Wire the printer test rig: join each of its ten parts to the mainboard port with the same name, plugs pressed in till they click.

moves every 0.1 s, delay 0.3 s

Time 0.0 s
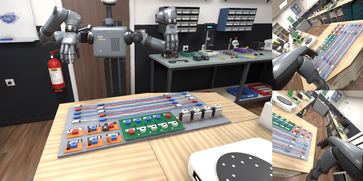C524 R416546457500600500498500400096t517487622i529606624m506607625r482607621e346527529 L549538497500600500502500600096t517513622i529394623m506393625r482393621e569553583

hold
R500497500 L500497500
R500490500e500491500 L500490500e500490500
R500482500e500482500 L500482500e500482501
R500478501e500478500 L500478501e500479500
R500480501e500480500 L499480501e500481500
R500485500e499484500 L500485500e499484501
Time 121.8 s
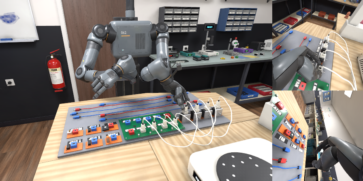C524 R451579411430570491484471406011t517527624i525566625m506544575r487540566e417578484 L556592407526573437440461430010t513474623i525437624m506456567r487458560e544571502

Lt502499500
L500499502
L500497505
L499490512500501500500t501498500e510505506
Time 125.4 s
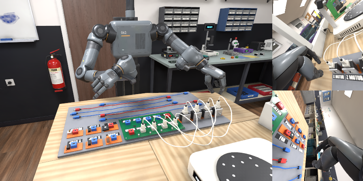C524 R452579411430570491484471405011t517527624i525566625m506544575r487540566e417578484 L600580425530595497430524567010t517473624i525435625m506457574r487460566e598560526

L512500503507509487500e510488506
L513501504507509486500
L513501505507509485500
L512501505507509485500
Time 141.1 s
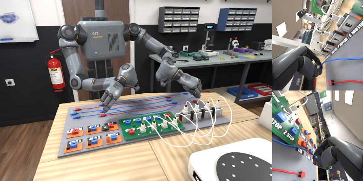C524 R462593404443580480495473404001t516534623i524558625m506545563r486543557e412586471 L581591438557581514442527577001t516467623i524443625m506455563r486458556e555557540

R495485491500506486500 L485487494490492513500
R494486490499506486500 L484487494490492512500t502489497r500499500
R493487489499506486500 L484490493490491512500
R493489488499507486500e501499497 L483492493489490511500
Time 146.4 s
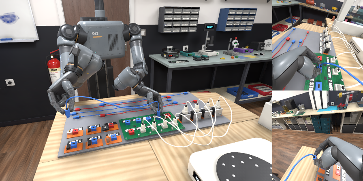C524 R439568361540570441409524467000t514535623i524558625m506545563r486543557e402581457 L525599408525570433421475444000t513465622i524443625m506455563r486457556e506580511

L500498501
L499492505
L498492509t507478491i498522489
L498496511t509485495i499514494
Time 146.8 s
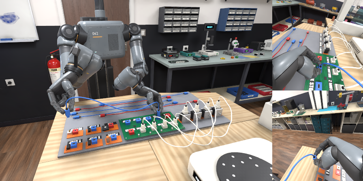C524 R440568361540570441409524467000t514535623i524558625m506545563r486543557e402581457 L525599408525570433421475444000t513465622i524444624m506455563r486457556e506579511

L498499507t508491498i499509497
Lt508491498
hold
hold
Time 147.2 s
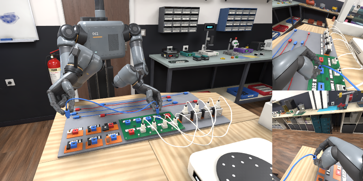C524 R440568360540570441409524467000t514535623i524558625m506545563r486543557e402581457 L524597411525571434421475444000t511464622i524444624m506455563r486457556e507581513

hold
L500499501
hold
hold
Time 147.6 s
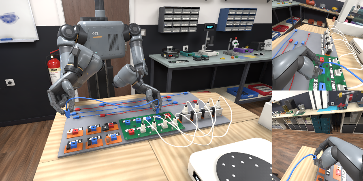C524 R440568360540570441409524467000t514535623i524558625m506545563r486543557e402581457 L524597412525571434421475444001t515466623i524443625m506455563r486457556e506581513

hold
hold
hold
L501502493501499497500
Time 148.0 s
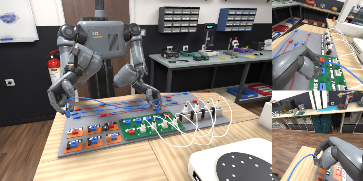C524 R440568360540570441409524467000t514535623i524558625m506545563r486543557e402581457 L524597412525571434421475444001t515466623i524443625m506455563r486457556e506581513

L502504487502499494500
L501504490501499495500
L500504497
L500504501500500500500
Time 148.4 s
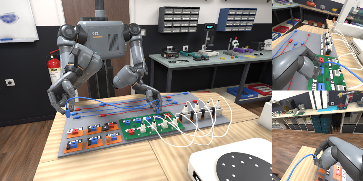C524 R440568361540570441409524467000t514535623i524558625m506545563r486543557e402581457 L524597410527571435421478443001t515466623i524443625m506455563r486457556e506580512

L500505501
L501506499500500501500e503499500
L501508498500499502500t503486496i499514495
Lt503484495i499516493
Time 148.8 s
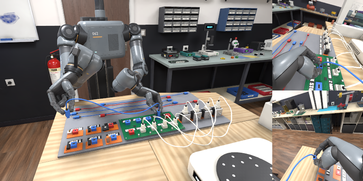C524 R440568361540570441409524467000t514535623i524558625m506545563r486543557e402581457 L525599408530570436420481443001t515466623i524443625m506455563r486457556e506579509

Lt503481494i499518492
Lt503479492i498521490
Lt504477491i498522489
Lt506475490i498523488
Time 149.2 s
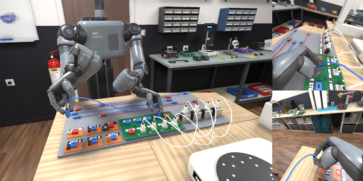C524 R440568361540570441409524467000t514535623i524558625m506545563r486543557e402581457 L525600408530570435421480442000t515466623i524443625m506455563r486457556e506579509

hold
Li498522489
L501505500501500501500
L502506499501499504500
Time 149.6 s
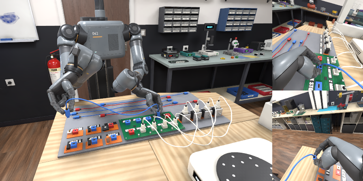C524 R440568361540570441409524467000t514535623i524558625m506545563r486543557e402581457 L525600408530570435421480442000t513465623i524444624m506455563r486457556e506579509

L503509499501498506500
L503511499501498504500
L502512499501499502500
L502512499
L502511499t506477491i498523488
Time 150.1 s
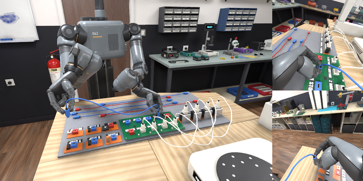C524 R439568361540570441409524467000t514535623i524558625m506545563r486543557e402581457 L525601408527571436423476441000t513465622i524444624m506455563r486457556e506578509

L502511499502499500500
hold
hold
L501504500502500501500
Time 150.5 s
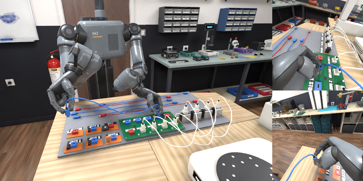C524 R439568361540570441409524467000t514535623i524558625m506545563r486543557e402581457 L525601408527571435424475440000t513465622i524444624m506455563r486457556e505578509

L500499500t505482494i499518492
L500499500t502494499i500506498
Lt500501500i500499500
Lt501501500
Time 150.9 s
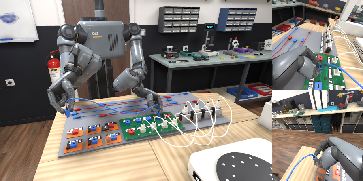C524 R439568361540570441409524467000t514535623i524558625m506545563r486543557e402581457 L525601408528571436424476440000t513466623i524444624m506455563r486457556e505578509

Lt501502500i500499500
Lt501502500i500499500
Lt501505500i500494500m500500502r500501502
Lt503505500i501493499m500500506r500501505
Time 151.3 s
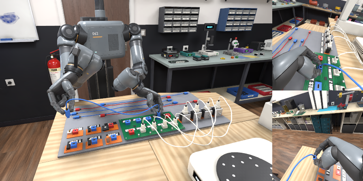C524 R440568361540570441409524467000t514535623i524558625m506545563r486543557e402581457 L525601408527572437424476440002t512467623i524442625m506455563r486457556e505578508

Lt503503501i501495500m500502507r500501505
Lm500501507r500501505
R501501501 Lm500500505r500501505
R506504503500502500500 Lm500499504r500501504
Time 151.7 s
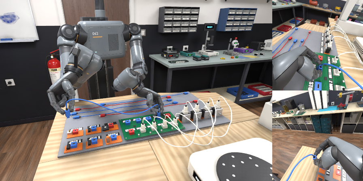C524 R440568360540570441409524467000t514535623i524558625m506545563r486543557e402581457 L525601408527573437424476440009t514472623i525437624m506456566r487458559e505578508

R512507507500504500500 L500499501r500501503
R518510510500506500500e508501502 L500498502t501500500
R523513513500507500500e504499499 L500497505
R524515514500507500500e507499500 L498491513501501500500
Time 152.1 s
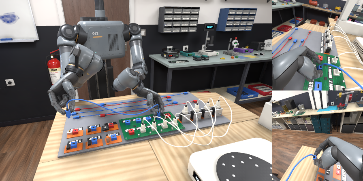C524 R441569361539570441408524468000t514535623i524558625m506545563r486543557e403581458 L525601408527573437424476440011t516473624i525435625m506456573r487459565e505578508

R524516514500507500500e513499504 L497484521502504499500
R525515514500507500500e517499505 L500484524503509499500
R525515514500507500500 L505488523505514498500
R525516513500507500500 L509491521507517497500
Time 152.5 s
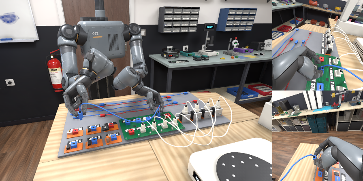C524 R450575366533570437406524477000t514535623i524558625m506545563r486543557e406581458 L525599411527573437424476440011t517473624i525435625m506456575r487460566e505580510

R524517513500507500500 L511493519508517497500e524503523
R522519512500507500500 L514495518508516497500
R521520512500507500500 L516496518508516497500
R518520510501506500500 L516497517508516497500
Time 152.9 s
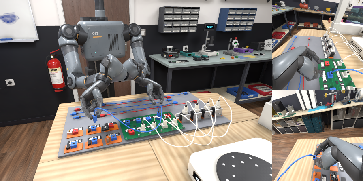C524 R461582372526570433404524488000t514535623i524558625m506545563r486543557e414581461 L526593421517577438413483455011t517473624i525435625m506456575r487460566e512583521

R515520508501505500500 L517497517508516496500
R511517506500503499500 L517498516509515496500
R507514504e499500499 L517498516509515495500e523492520
R504511503500500500500e496500497 L516497516509515495500
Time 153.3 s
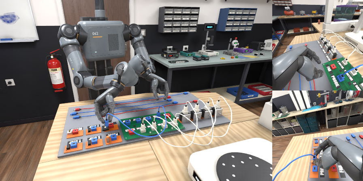C524 R470590377519570431403524498000t514535623i524558625m506545563r486543557e422579463 L532591429506583445403491476011t517473624i525435625m506456575r487460566e522583531

R502508502 L515497515509514495500
R501504501 L510499509506508497500
L503500503
hold
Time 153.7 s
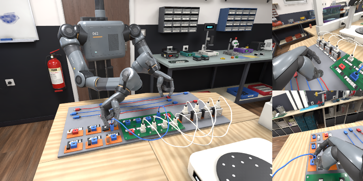C524 R473597379517570431403524501000t514535623i524558625m506545563r486543557e423579464 L540590437501590456400500499011t517473624i525435625m506456575r487460566e532580540

hold
hold
R502501494500501500500
R503502489500502500500
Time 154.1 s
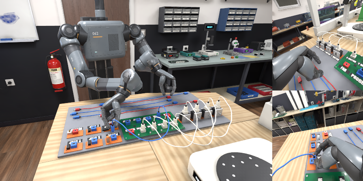C524 R474598379517570431403524501000t514535623i524558625m506545563r486543557e423579464 L542590439500592461400503506011t517473624i525435625m506456575r487460566e535579542

R503502489500503499500
R502501491
R501501495500501500500
R500503499
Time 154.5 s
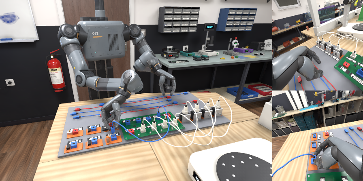C524 R474598377516570431403524502000t514535623i524558625m506545563r486543557e424578462 L542590439500592461400503506011t517473624i525435625m506456575r487460566e534579542

R500504501
R500505500
R500507499500500499500t504513496i499489496
R499508499501501498500t504516495i499487495
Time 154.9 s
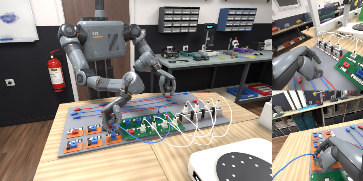C524 R475600374514570430403525505000t514535623i524558624m506545563r486543557e426576461 L542590439500592461400503506011t517473624i525435625m506456575r487460566e534579542

R499508499t505519494i499485494
R499508498t505521492i499483492
Rt505524491i498481491
Rt506526490i498479490
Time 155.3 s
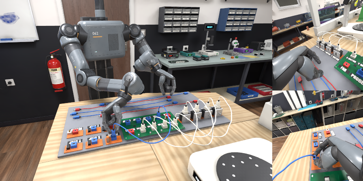C524 R475600374515569430404526505000t514534623i524557624m506545563r486543557e426576461 L542590439500592461400503506011t517473624i525435625m506456575r487460566e534579542

hold
hold
hold
R498499500
